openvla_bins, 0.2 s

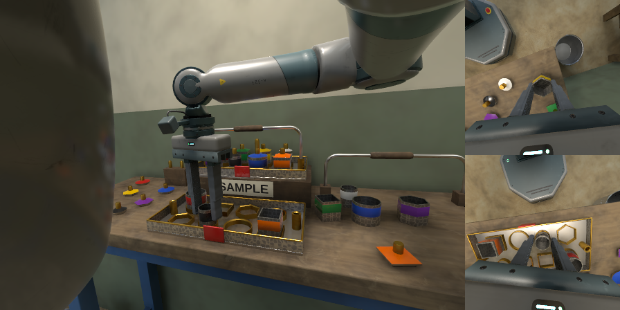R -56 122 479, 7 98 20, -81 -6 59, 46. L -485 119 654, 6 98 19, -86 -5 51, 45. Camera 256, -6 -98 -20

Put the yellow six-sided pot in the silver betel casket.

128 124 127 128 128 128 102 131 124 126 128 127 128 70
